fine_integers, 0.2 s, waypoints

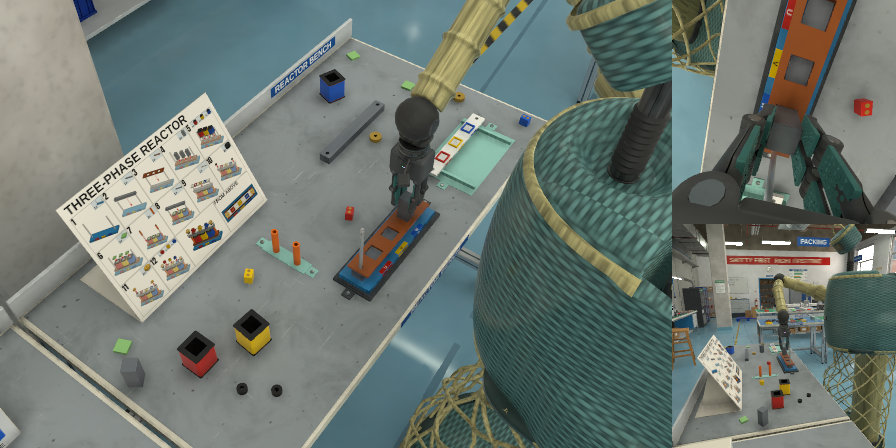R 474 -101 110, -1 0 -100, 99 16 0, 30. Base. Camera -125 742 1253, 44 -46 -77, -71 -70 0
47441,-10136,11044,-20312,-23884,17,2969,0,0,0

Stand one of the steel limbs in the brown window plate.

47387,-10099,10924,-20310,-23898,15,1550,9,0,0
